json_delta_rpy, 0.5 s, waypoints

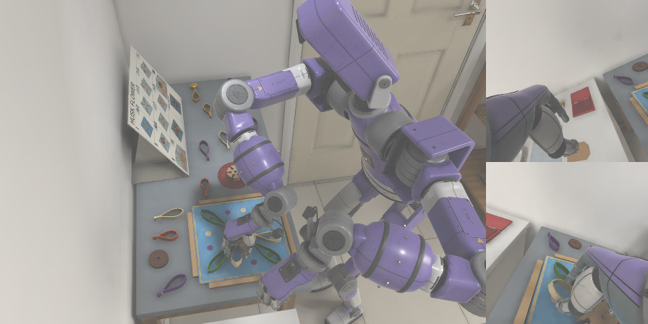R 493 58 48, 12 17 -98, 85 -52 2, 14, tips 16 27 125, 15 68 126, 6 44 63, -10 42 56. L 498 283 221, 0 1 -100, -100 -1 0, 20, tips 15 -22 124, 15 -71 125, 7 -43 74, -10 -40 66. Base. Camera 742 635 1106, -29 -61 -74, -90 43 -1

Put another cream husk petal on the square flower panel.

{"right": {"position": {"x": 2.7, "y": 4.8, "z": -21.1}, "rotation": {"roll": -9.0, "pitch": 5.6, "yaw": -0.5}, "grip": 0.00, "thumb": {"thumb_x": 0.8, "thumb_y": 10.1, "thumb_z": -2.1}, "index": {"index_x": 1.0, "index_y": -9.6, "index_z": -2.4}, "middle": {"middle_x": 0.0, "middle_y": -0.5, "middle_z": 0.7}, "ring": {"ring_x": 0.0, "ring_y": 0.0, "ring_z": -0.1}}, "left": {"position": {"x": 0.1, "y": 0.3, "z": -0.2}, "thumb": {"thumb_x": 0.1, "thumb_y": 0.2, "thumb_z": 0.0}, "index": {"index_x": 0.0, "index_y": 0.1, "index_z": 0.0}, "middle": {"middle_x": 0.0, "middle_y": -0.1, "middle_z": 0.2}, "ring": {"ring_x": 0.0, "ring_y": -0.3, "ring_z": -0.4}}}
